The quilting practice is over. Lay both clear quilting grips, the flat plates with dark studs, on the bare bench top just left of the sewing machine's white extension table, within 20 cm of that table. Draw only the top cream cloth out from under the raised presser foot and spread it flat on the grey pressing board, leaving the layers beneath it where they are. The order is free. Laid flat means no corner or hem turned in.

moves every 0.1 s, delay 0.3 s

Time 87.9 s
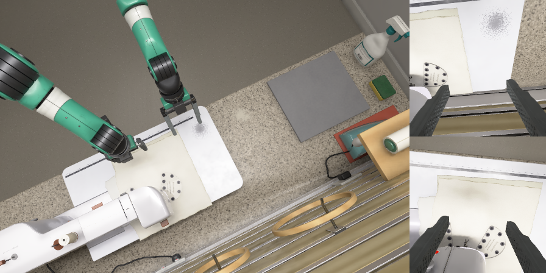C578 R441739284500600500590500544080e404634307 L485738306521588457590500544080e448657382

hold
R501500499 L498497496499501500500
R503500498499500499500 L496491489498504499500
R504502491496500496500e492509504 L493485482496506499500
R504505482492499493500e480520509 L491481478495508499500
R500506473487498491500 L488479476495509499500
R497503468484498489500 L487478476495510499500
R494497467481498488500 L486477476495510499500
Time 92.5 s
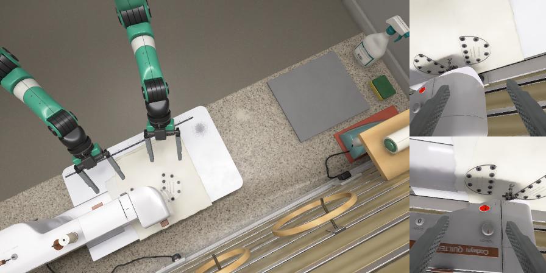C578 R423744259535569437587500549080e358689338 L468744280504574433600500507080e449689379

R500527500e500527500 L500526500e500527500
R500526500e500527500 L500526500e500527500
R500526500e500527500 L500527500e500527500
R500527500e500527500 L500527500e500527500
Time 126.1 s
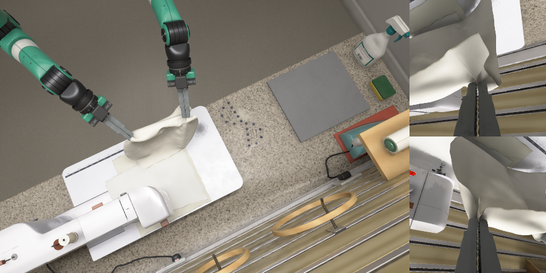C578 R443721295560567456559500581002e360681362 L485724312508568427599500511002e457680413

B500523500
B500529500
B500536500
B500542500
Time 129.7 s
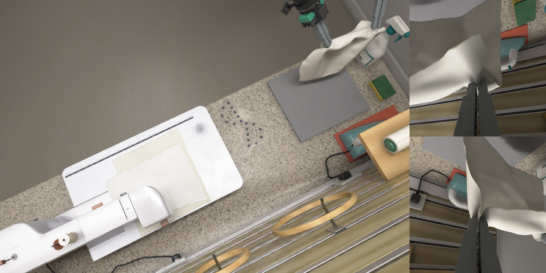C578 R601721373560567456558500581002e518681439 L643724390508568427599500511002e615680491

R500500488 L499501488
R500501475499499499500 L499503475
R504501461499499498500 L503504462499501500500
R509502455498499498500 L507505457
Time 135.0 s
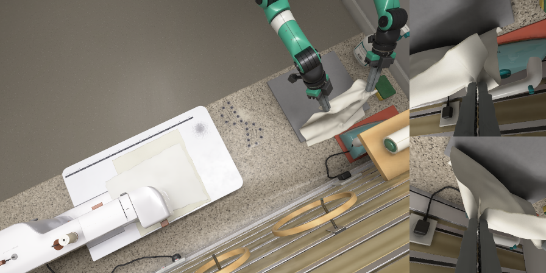C578 R609755329551579466555500583002e548692401 L650757348507579439599500511002e632692441

R480537549506502508500 L484528539510499501500
R479537551506504508500 L483530542510499501500
R480537551505504507500 L483530541509499501500
R480536550504505506500 L483530540507499501500
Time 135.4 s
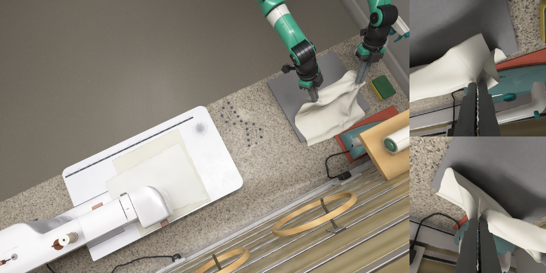C578 R603767343543585471556500583002e545695408 L645765359506585448599500512002e630694447

R480536550504505505500 L483531539506498501500
R479536550503505504500 L483532539505498501500
R481534545503506503500 L484531535504498501500
R485531537502507502500 L487529529503498501500
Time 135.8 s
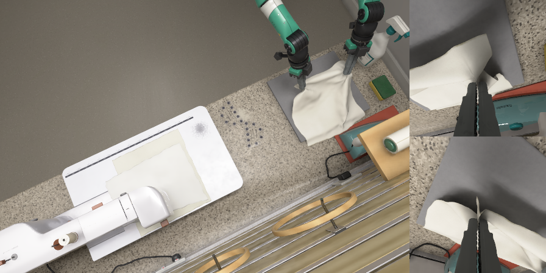C578 R597779360535590474560500580002e541696417 L640775373506590457599500513002e627696454

R490525524501508500500 L491527519501497500500
R495520512500509499500 L496526509499496500500
R497516503498510497500 L499525502497494499500
R498513499496512497500 L501524498495493499500
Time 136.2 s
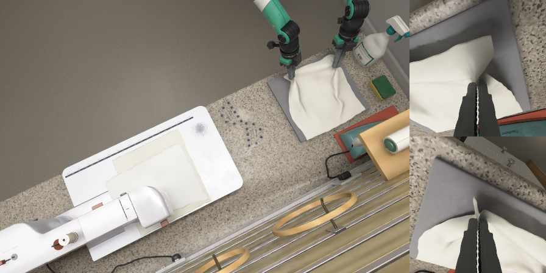C578 R590791375529592474566500575002e536697423 L635786384506592461599500516002e626696459

R498510498495511496500 L501520497494493498500
R499506499496510496500 L500515498494494499500
R500504499 L499509499
hold
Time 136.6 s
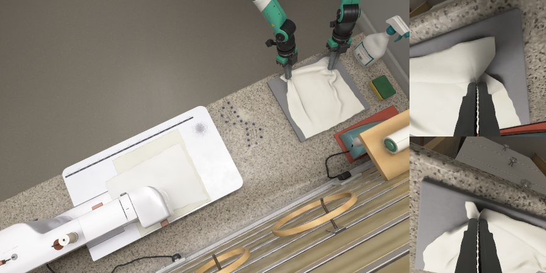C578 R589796376528590468575500566002e537697423 L634794385510590458597500522002e625696456

R501500500499501500500
R500500500
hold
hold
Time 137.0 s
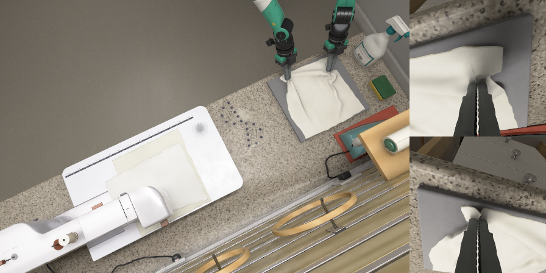C578 R589797376529588463579500561002e538697422 L634797385512588455596500527002e625695451

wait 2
R500502500 L500502500
R500504501 L500504500
L500504500
hold
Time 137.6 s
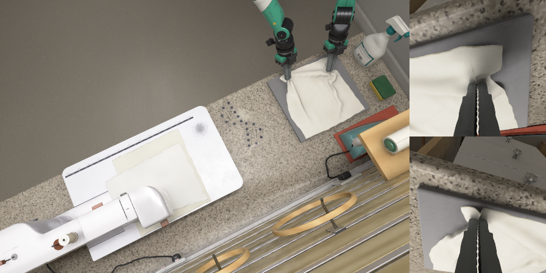C578 R589797376528588463579500561002e538697422 L634797385512588455596500526002e625695451

hold
hold
R500502500501500500511 L501502502500500500511
R499502500501500500521 L501501503500500500520
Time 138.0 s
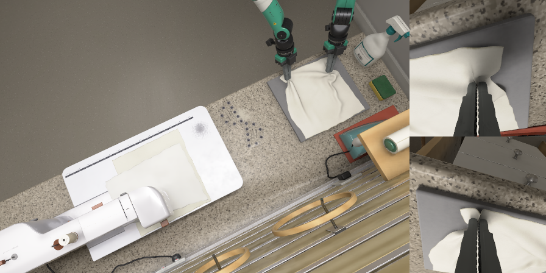C578 R589798376528588462579501561002e539697422 L634798385513588455596500526002e625695449

R497502499 L502501506
R494501500500500500509 L502501508500500500514
R492502500 L503501510
R491501500500500500503 L503501511500500500504
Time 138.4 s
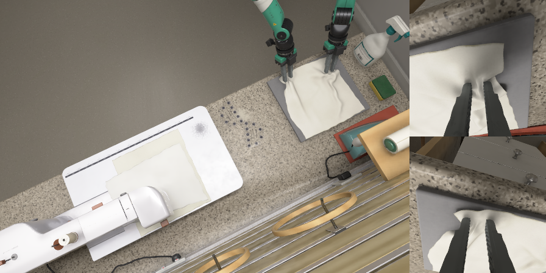C578 R589798376529588463579500561022e539697421 L634798385513588454596500526021e625695450

R491502500 L503501512
R491502500 L503501511
R493502500 L502501509
R494502501
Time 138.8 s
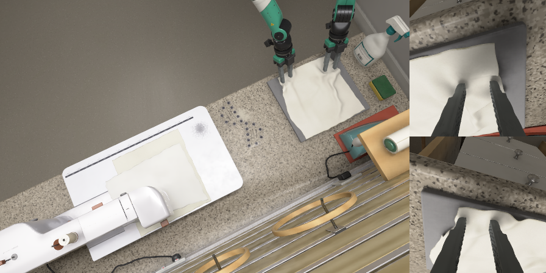C578 R587798375529588463579500561032e538697422 L635798387512588454597500526033e625695453

L501502504
hold
R497502501
L500501503501499500500
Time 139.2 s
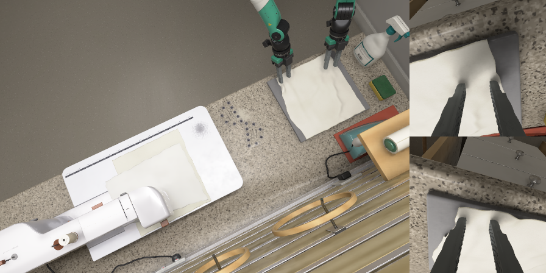C578 R586798375529588462579500561032e537697423 L636798390512588454597500526033e625696456

hold
hold
hold
R498495502 L500495502
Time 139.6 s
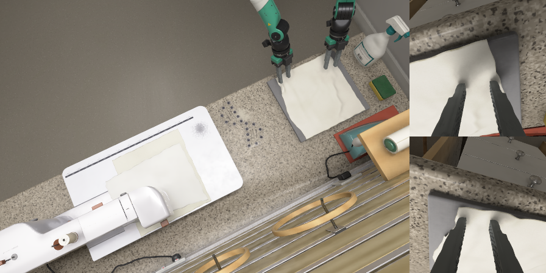C578 R586798375529588462579500561032e537697423 L636798390513588454596500527033e625696457

R497488503 L499488502
R497480504 L498480504
R497475506 L497475506
R494471513499501499500 L494471513499500500500
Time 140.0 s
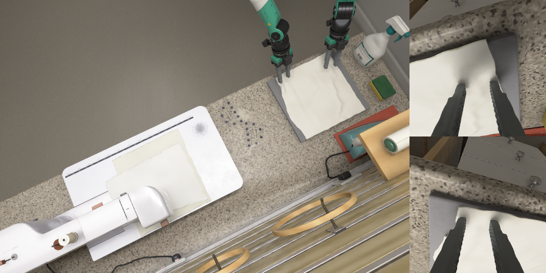C578 R585798375529588463579500561032e536697423 L636798390513588455596500527033e625696457

R490469520498501499500 L490469520498499500500
R488471525497501499500 L488471525497499499500
R488475524498501498500 L488475524497499499500
R492484516 L492484516
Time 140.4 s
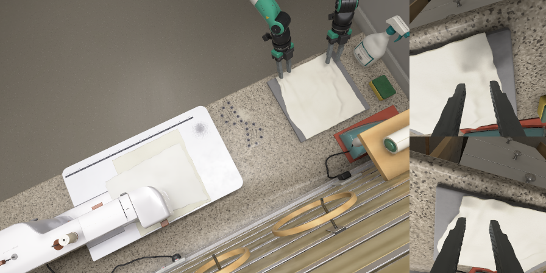C578 R584789378529588462580500561032e529697429 L635789393513588454596500527033e625697467

R496492508499501499500
hold
hold
hold
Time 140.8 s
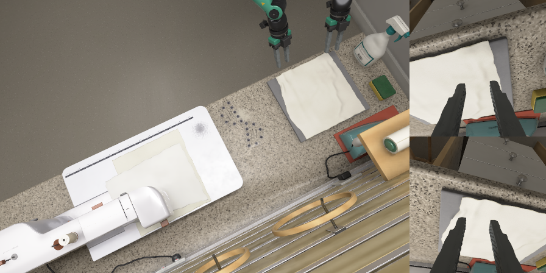C578 R580781385530587460580500560032e517694434 L631781400514587452596500528033e625696481

hold
hold
hold
hold
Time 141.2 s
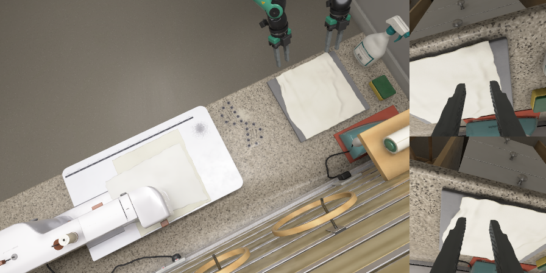C578 R580781385530587460581500559032e516694434 L631781400514587452596500528033e626696482

hold
hold
hold
hold
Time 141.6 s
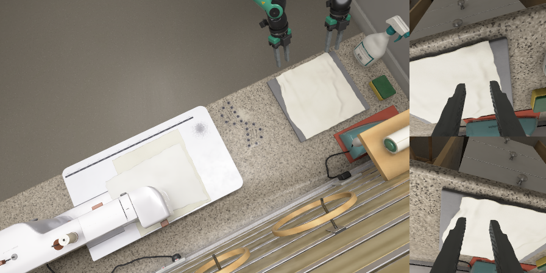C578 R580781385530586460580500559032e516694434 L631781400514587452596500528033e626696482

hold
hold
hold
hold
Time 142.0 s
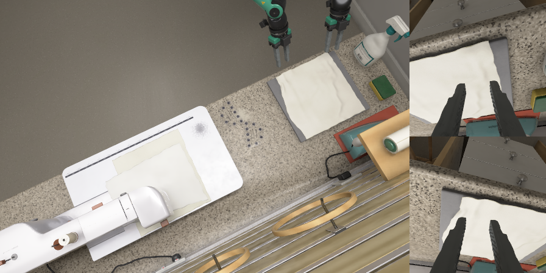C578 R580781385530586460580500559032e516694434 L631781400514587452596500528033e626696482

done
